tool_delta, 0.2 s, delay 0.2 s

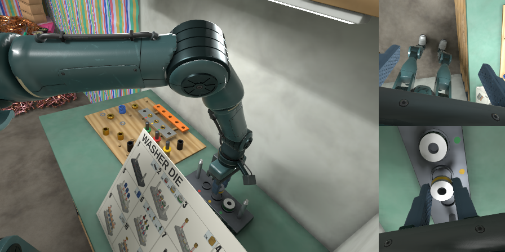R 165 568 436, 0 100 1, -75 0 -66, 29. L -594 199 629, 0 100 0, 96 0 27, 110. Base. Camera 637, 8 62 78, 99 -12 0

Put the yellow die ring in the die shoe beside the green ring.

R501500524500500500491 L500500500 B500500500
